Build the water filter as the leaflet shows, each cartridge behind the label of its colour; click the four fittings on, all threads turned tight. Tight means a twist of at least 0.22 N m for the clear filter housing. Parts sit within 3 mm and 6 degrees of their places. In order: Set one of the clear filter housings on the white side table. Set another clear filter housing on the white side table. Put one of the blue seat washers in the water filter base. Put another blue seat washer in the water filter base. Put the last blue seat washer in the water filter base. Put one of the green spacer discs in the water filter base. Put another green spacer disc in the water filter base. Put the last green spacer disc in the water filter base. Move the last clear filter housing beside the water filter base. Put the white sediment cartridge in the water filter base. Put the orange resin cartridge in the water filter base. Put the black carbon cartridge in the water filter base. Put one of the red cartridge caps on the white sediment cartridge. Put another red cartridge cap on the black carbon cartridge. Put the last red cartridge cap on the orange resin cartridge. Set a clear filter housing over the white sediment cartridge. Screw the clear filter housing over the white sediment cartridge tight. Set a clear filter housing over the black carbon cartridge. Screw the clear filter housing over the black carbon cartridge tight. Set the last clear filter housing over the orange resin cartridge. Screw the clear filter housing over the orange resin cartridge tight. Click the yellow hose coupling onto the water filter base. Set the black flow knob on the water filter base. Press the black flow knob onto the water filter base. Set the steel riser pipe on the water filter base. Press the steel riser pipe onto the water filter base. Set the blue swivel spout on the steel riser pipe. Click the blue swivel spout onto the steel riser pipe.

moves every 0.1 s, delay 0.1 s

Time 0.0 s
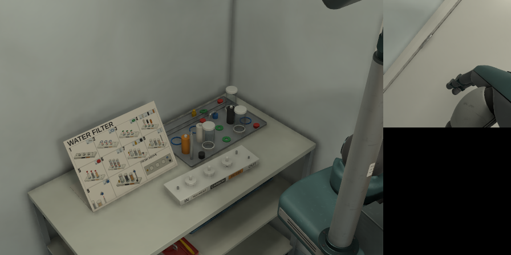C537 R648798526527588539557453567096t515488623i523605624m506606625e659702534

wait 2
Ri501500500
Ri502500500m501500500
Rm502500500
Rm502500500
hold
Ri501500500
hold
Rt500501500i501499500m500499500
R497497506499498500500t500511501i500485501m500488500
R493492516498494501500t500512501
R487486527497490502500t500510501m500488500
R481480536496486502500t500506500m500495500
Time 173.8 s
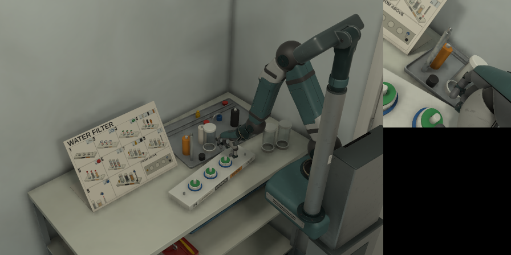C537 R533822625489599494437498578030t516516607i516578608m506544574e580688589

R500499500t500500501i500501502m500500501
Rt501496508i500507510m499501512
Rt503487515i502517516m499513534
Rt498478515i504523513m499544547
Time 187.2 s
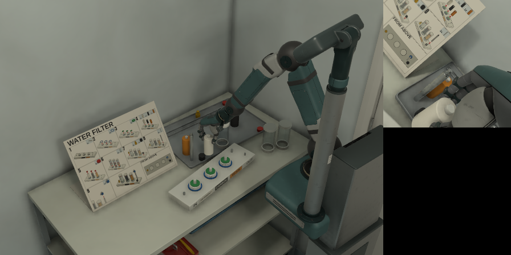C537 R514808630500600500420500560031t515523624i524569625m506570625e581686585

R485488447499488500500
R482489447499487500500
R480490448499487500500
R479493449499487500500
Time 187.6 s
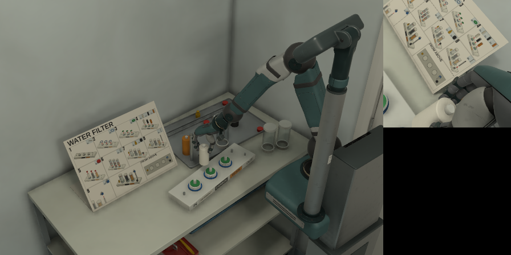C537 R509804609500600500411500545031t515523624i524569625m506570625e584682575

R480497451499488500500
R485505462499491500500
R490512474499494500500
R495511487500497500500
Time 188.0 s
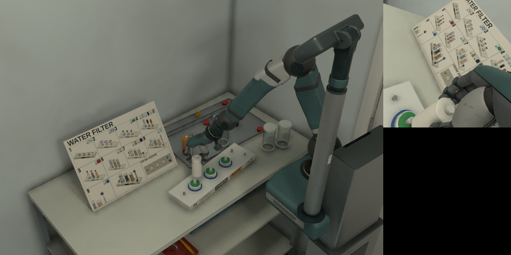C537 R502804592501600500405501531031t515523624i524569625m506570625e583681570

hold
hold
hold
R498503499499501501500
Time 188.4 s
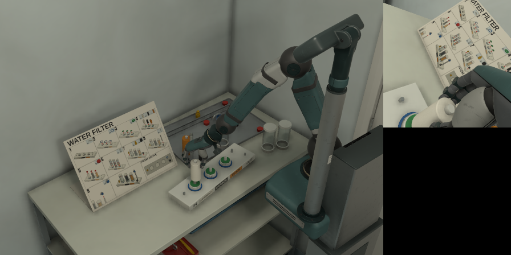C537 R501806590501600500404501529031t515523624i524569625m506570625e580682570

R497506499498503501500
R498508500
R500509500
R501510500
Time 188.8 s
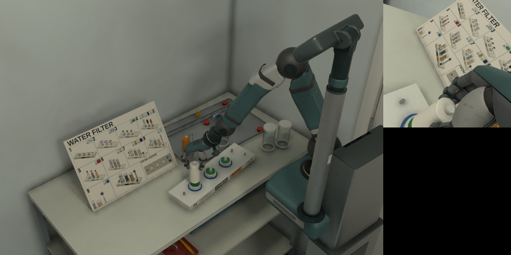C537 R500809589500600498405500532031t515523624i524569625m506570625e578683570

R500510500
R500506500
hold
hold
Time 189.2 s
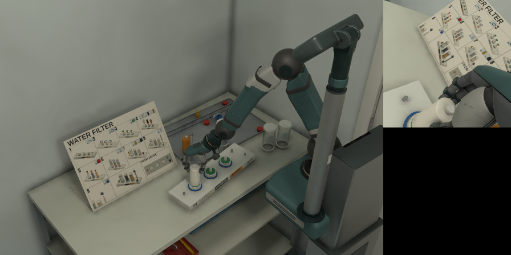C537 R500812589500600498405501532031t515523624i524569625m506570625e575685571

hold
R500500500
Rt500513497i499492498m500493498
Rt499500500i500499500m500499500
Rt500498500i500502500m500502500
Rt500497500i500505500m500504500
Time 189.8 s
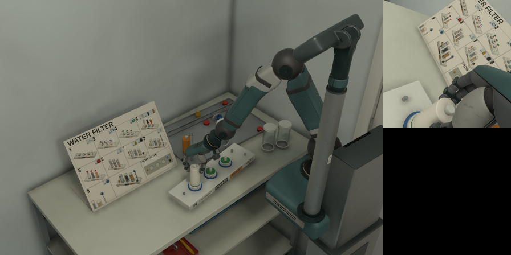C537 R501812589500600498405500532033t515521624i524569625m506570625e575685571

Rt501491500i500512500m500511500
Rt501490500i500511500m500511500
Rt500494500i500507500m501507500
hold
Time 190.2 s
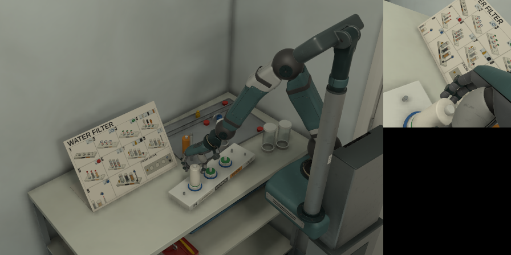C537 R501812589500600498405500532050t515514624i524580626m506579625e575685571

hold
Rt500501500
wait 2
R500489503500501500500t500504500i500498500m500499500
R499477508499502500500t500508500i500496500m500497500
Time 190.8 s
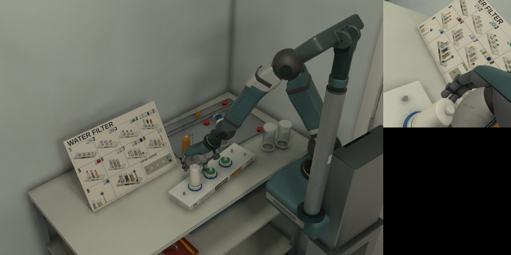C537 R501812589500600498405501532054t515512624i524582625m507581625e575685571

R497472521499506500500t500501500i500499500m500499500
R495473535498510499500t500498500
R492479546497513499500
R492487551497514499500
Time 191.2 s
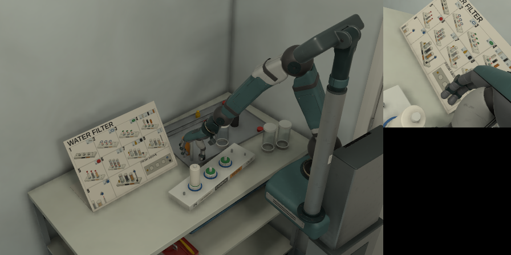C537 R499800600500600495409502542050t515515624i524580625m506580625e581682572

R493492554497514500500
R493493555497514500500
R493493556497514500500
R493494556497513500500
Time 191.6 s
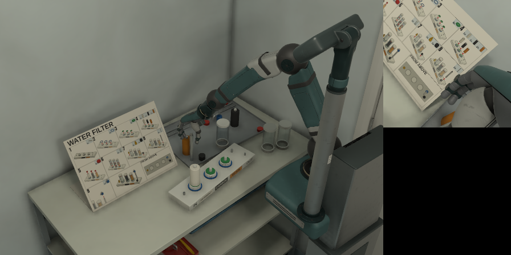C537 R495796622499600490420505560051t515514624i524580625m506580625e579684578

R494500555498512500500
R494508553498511500500
R495522543498509500500
R497535531499506500500
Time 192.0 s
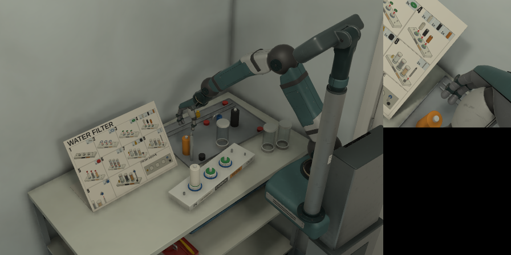C537 R492798644497599486431508572051t515514624i524580625m506580625e574690588

R499538517500504501500
R500531507
R501517502
hold
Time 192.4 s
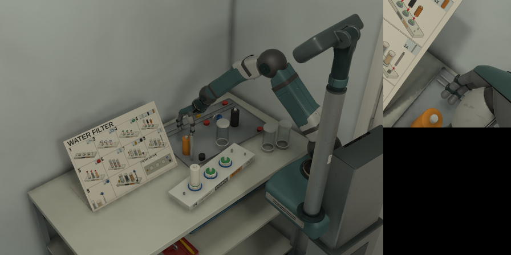C537 R491812650496599485435509576051t515514624i524580625m506580625e567699597

hold
hold
hold
R500508500
R500516500
